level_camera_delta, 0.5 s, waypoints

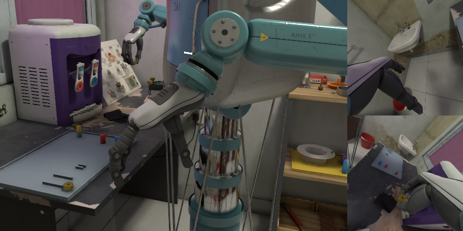R -159 218 1389, 0 100 -1, -66 -1 -75, 17, tips 15 29 124, 24 62 126, 6 61 125. L -27 241 483, 0 100 0, 90 0 43, 96, tips 15 12 123, 21 -106 124, 4 -106 125. Base. Camera 1163, 1 31 95, 100 -2 0

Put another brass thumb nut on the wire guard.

R610548647501543500485t501510497i499493498m500496498 L500500500 B500500500
